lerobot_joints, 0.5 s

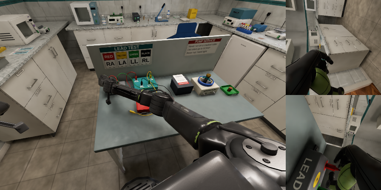R joints 63 5 -65 48 1 -40 -7, 757 -79 60, 66 -54 -52, 63 78 -1, 14, tips 17 26 106, 17 68 107, 6 44 74, -10 41 64, -21 39 58. L joints 80 65 -76 119 -146 87 -159, 516 375 201, 18 68 -71, -97 25 0, 47, tips 15 -4 123, 15 -89 124, 6 -43 74, -10 -40 66, -22 -39 59. Torso joints 445. Base. Camera 98 -32 556, 63 -30 -71, -42 -91 0
{"right_j1.pos": 62.5, "right_j2.pos": 5.1, "right_j3.pos": -64.9, "right_j4.pos": 48.4, "right_j5.pos": 1.2, "right_j6.pos": -40.5, "right_j7.pos": -7.0, "right_grip.pos": 15, "right_thumb_x.pos": 17.1, "right_thumb_y.pos": 26.4, "right_thumb_z.pos": 106.4, "right_index_x.pos": 17.2, "right_index_y.pos": 67.8, "right_index_z.pos": 107.5, "right_middle_x.pos": 6.4, "right_middle_y.pos": 43.8, "right_middle_z.pos": 74.0, "right_ring_x.pos": -9.9, "right_ring_y.pos": 40.9, "right_ring_z.pos": 63.7, "right_little_x.pos": -21.4, "right_little_y.pos": 38.6, "right_little_z.pos": 58.5, "left_j1.pos": 79.5, "left_j2.pos": 65.0, "left_j3.pos": -75.6, "left_j4.pos": 118.9, "left_j5.pos": -146.1, "left_j6.pos": 86.8, "left_j7.pos": -158.9, "left_grip.pos": 49, "left_thumb_x.pos": 14.8, "left_thumb_y.pos": -4.0, "left_thumb_z.pos": 123.4, "left_index_x.pos": 14.8, "left_index_y.pos": -89.1, "left_index_z.pos": 124.2, "left_middle_x.pos": 6.3, "left_middle_y.pos": -43.4, "left_middle_z.pos": 74.4, "left_ring_x.pos": -10.0, "left_ring_y.pos": -40.4, "left_ring_z.pos": 65.7, "left_little_x.pos": -21.6, "left_little_y.pos": -38.9, "left_little_z.pos": 59.1, "t1.pos": 445.1, "forward.pos": 0.0, "left.pos": 0.0, "turn_left.pos": 0.0}

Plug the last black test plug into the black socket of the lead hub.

{"right_j1.pos": 58.1, "right_j2.pos": 8.9, "right_j3.pos": -59.8, "right_j4.pos": 71.2, "right_j5.pos": -3.0, "right_j6.pos": -63.1, "right_j7.pos": 2.8, "right_grip.pos": 15, "right_thumb_x.pos": 17.1, "right_thumb_y.pos": 26.0, "right_thumb_z.pos": 106.9, "right_index_x.pos": 17.0, "right_index_y.pos": 68.0, "right_index_z.pos": 108.1, "right_middle_x.pos": 6.5, "right_middle_y.pos": 43.9, "right_middle_z.pos": 74.2, "right_ring_x.pos": -9.9, "right_ring_y.pos": 39.8, "right_ring_z.pos": 65.7, "right_little_x.pos": -21.0, "right_little_y.pos": 38.8, "right_little_z.pos": 59.1, "left_j1.pos": 79.6, "left_j2.pos": 65.0, "left_j3.pos": -75.6, "left_j4.pos": 118.9, "left_j5.pos": -146.2, "left_j6.pos": 86.8, "left_j7.pos": -158.9, "left_grip.pos": 49, "left_thumb_x.pos": 14.9, "left_thumb_y.pos": -3.9, "left_thumb_z.pos": 123.4, "left_index_x.pos": 14.9, "left_index_y.pos": -89.2, "left_index_z.pos": 124.0, "left_middle_x.pos": 6.3, "left_middle_y.pos": -43.4, "left_middle_z.pos": 74.5, "left_ring_x.pos": -10.1, "left_ring_y.pos": -40.4, "left_ring_z.pos": 65.6, "left_little_x.pos": -21.3, "left_little_y.pos": -38.9, "left_little_z.pos": 59.1, "t1.pos": 445.1, "forward.pos": 0.0, "left.pos": -0.2, "turn_left.pos": 0.0}
